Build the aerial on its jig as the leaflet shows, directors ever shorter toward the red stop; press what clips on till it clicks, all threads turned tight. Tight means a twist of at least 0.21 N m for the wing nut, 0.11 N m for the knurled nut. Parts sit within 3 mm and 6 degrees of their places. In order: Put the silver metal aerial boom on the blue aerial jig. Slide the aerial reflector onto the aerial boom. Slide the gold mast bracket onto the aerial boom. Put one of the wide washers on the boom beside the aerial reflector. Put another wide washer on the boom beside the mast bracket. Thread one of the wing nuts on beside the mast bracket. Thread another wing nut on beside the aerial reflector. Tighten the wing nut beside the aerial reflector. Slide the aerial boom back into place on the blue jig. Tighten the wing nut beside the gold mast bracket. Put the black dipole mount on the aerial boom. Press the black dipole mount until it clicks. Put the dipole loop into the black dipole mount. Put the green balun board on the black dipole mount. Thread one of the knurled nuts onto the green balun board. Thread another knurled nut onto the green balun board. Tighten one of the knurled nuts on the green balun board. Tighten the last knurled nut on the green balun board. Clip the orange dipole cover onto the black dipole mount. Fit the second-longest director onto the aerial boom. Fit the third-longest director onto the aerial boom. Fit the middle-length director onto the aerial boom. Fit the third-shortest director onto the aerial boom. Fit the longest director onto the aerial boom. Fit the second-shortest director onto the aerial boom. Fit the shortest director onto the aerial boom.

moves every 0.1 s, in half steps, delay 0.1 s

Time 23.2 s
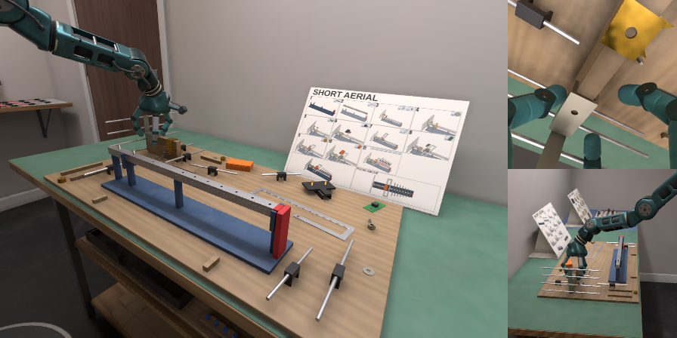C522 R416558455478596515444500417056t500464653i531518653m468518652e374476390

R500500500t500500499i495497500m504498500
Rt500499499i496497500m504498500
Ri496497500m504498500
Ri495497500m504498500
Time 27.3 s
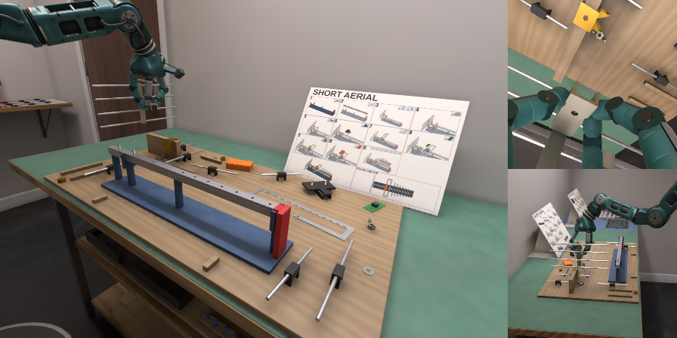C522 R419531440479597515444501417014t500467652i505503650m495503651e369485378

R499502373500500504500
R490502374
R485504377500498504500
R481516390
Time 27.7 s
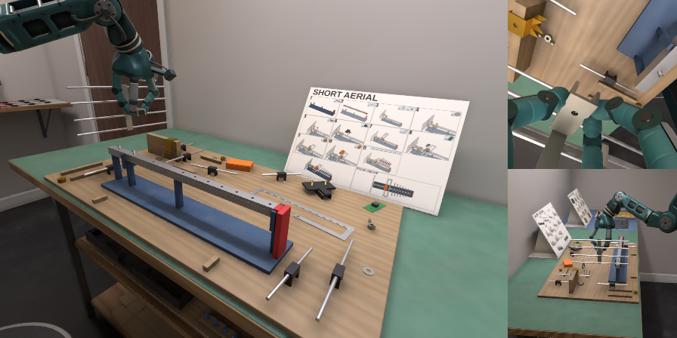C522 R419530410477596516444500417014t500467652i505503650m495503651e362492362

R482530410
R488546444501500502500
R499556475
R502560492
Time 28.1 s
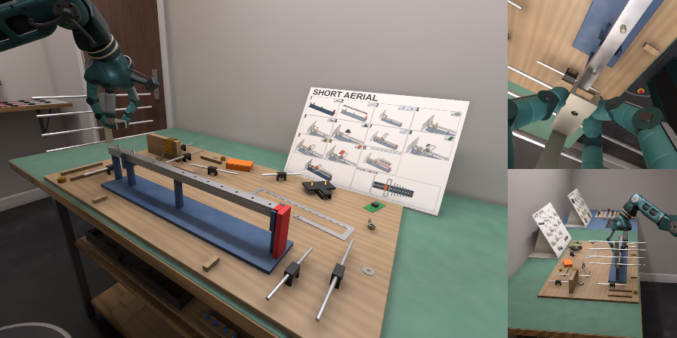C522 R416536395476596517444500417014t500467652i505503650m495503651e357495357

R505552497
R503530498
hold
R499500498
